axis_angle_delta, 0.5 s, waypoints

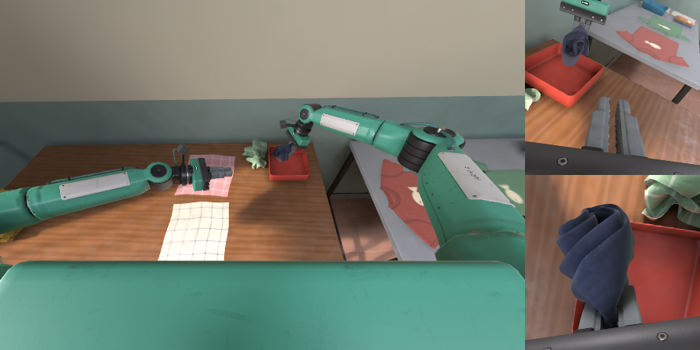R 687 -119 927, -12 31 -94, 94 34 0, 9. L 498 121 1038, 32 -89 -32, -92 -38 13, 8. Base. Head 0 54. Camera 129 1 1538, 58 0 -81, 0 -100 0

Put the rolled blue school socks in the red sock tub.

right position: 3.3 -2.6 -4.1; rotation: -0.41 -0.90 -0.12 0.3; gripper: 0.5
left position: 0.0 0.0 0.0; rotation: 0.52 -0.84 -0.14 0.1; gripper: 0.9
base: 0.0 0.0 0.0
